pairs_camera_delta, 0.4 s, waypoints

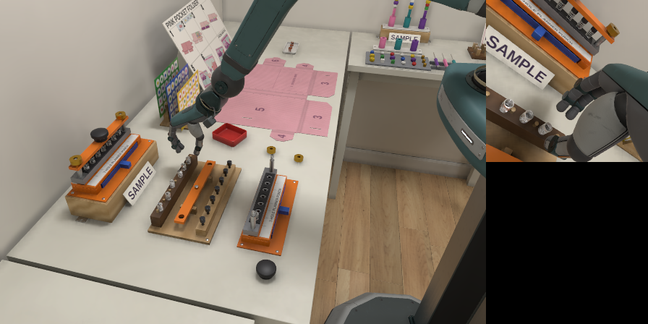R -144 -35 1043, 0 80 60, -93 -23 30, 33, tips 15 23 124, 24 71 125, 6 71 125. Base. Camera 1486, 0 -80 -60

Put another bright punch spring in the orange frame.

position x=+0 y=+11 z=+4 rotation rx=-0.1 ry=-0.2 rz=+0.0 grip=-9 thumb thumb_x=+0 thumb_y=+5 thumb_z=+0 index index_x=+0 index_y=-4 index_z=+0 middle middle_x=+0 middle_y=-5 middle_z=+0 | base forward=+0 left=+0 turn_left=+0.0
